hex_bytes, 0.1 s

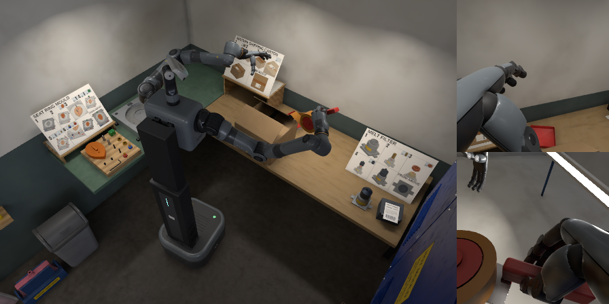R 442 1107 1209, 48 33 81, -37 -76 54, 16, tips 16 29 124, 25 61 124, 6 62 125, -14 43 56. L 171 1106 1609, 52 80 -29, -60 11 -79, 96, tips 17 36 107, 32 -130 106, 6 -131 108, -20 -130 104. Base. Camera 1694, -1 75 66, 100 2 0

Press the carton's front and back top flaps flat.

82B7CE813800800800FC28008008008008008008008008008008008007D8807836800800800000800800800800800800800800800800800800800800800
